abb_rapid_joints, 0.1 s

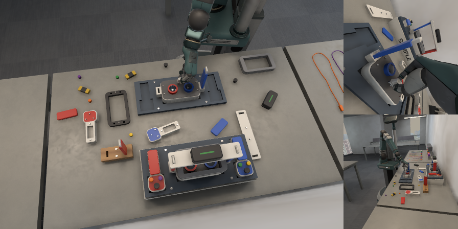R joints -73 7 138 -10 -35, 195 428 87, 39 10 -91, -19 98 3, 3, tips 15 34 124, 16 57 126, 7 45 63. Torso joints 487. Base. Camera 233 902 826, -1 -39 -92, -100 -5 3
MoveAbsJ [-73.4,7.2,138.5,-10.1,-35.5], vmax, fine, tool0;
g_MoveTo 2.6;
Set_thumb [15.3,33.6,124.1];
Set_index [16.3,57.5,125.7];
Set_middle [6.5,44.9,63.0];
Set_torso [486.6];
Set_base [0.0,0.0,0.0];

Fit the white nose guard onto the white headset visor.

MoveAbsJ [-73.5,7.6,138.5,-10.5,-35.5], vmax, fine, tool0;
g_MoveTo 0.1;
Set_thumb [16.8,43.6,121.0];
Set_index [17.7,47.6,122.4];
Set_middle [6.5,44.9,62.8];
Set_base [-0.1,0.0,0.0];
